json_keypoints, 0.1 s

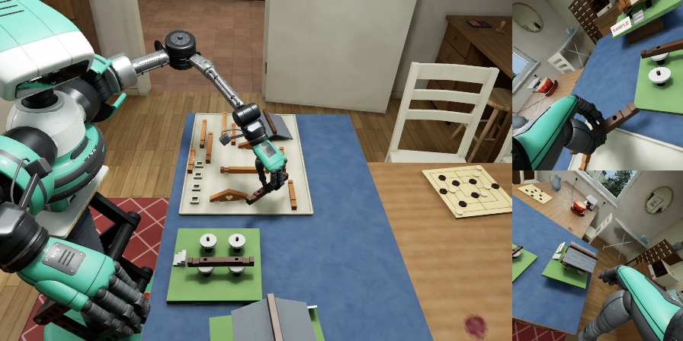R 378 -461 400, 0 0 -100, 100 0 0, 96, tips 15 -12 123, 21 106 124, 4 106 125, -13 107 122, -28 104 102. L 562 140 114, 3 0 -100, -79 61 -2, 11, tips 15 -34 124, 24 -60 125, 6 -60 125, -10 -42 56, -22 -41 52. Base. Camera 621 -741 915, -8 76 -64, 99 13 3
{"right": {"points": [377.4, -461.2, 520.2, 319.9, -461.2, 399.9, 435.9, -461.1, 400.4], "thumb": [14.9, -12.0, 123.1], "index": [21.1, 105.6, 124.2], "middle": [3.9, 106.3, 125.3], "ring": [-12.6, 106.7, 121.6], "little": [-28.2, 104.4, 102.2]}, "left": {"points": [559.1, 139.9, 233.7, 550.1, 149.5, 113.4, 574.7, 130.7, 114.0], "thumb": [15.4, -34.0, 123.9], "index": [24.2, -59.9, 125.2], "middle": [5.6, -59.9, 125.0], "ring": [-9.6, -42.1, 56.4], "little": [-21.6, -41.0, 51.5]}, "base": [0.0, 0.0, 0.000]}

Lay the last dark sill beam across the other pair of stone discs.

{"right": {"points": [377.4, -461.4, 520.5, 320.0, -461.4, 400.2, 436.0, -461.3, 400.8]}, "left": {"points": [526.7, 81.7, 238.2, 523.7, 88.6, 118.0, 536.0, 72.8, 118.5], "thumb": [17.0, -49.5, 119.0], "index": [22.7, -51.4, 122.5], "middle": [5.3, -51.7, 121.3], "ring": [-9.7, -42.2, 56.1], "little": [-21.3, -41.1, 51.6]}, "base": [0.1, -0.2, 0.000]}
